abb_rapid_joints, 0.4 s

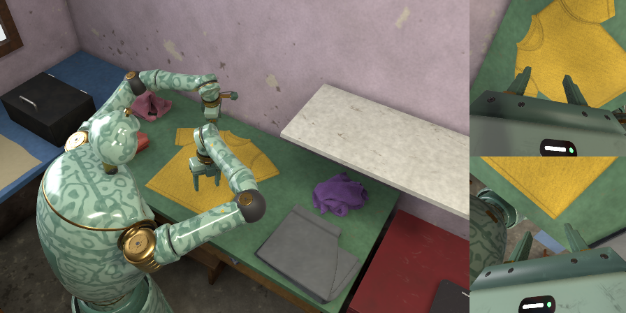R joints 125 23 -90 110 -104 115 -28, 421 -59 164, -10 -5 -99, 97 -21 -9, 64. L joints 123 31 -92 86 -125 116 -25, 614 175 183, 19 6 -98, -64 -75 -17, 64. Torso joints 184. Base. Camera -29 -906 1296, 39 58 -72, 83 -56 0
T_ROB_R: MoveAbsJ [124.8,22.7,-89.8,110.2,-104.0,115.4,-28.4], vmax, fine, tool0;
T_ROB_R: g_MoveTo 64.0;
T_ROB_L: MoveAbsJ [122.9,31.5,-92.0,85.9,-125.3,115.5,-25.3], vmax, fine, tool0;
T_ROB_L: g_MoveTo 64.0;
Set_torso [184.5];
Set_base [0.0,0.0,0.0];

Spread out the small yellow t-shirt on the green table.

T_ROB_R: MoveAbsJ [121.9,21.1,-89.7,110.9,-105.8,114.7,-13.0], vmax, fine, tool0;
T_ROB_R: g_MoveTo 59.5;
T_ROB_L: MoveAbsJ [118.5,27.1,-90.5,79.5,-129.3,113.2,-9.8], vmax, fine, tool0;
T_ROB_L: g_MoveTo 59.5;
Set_base [0.0,0.2,0.0];
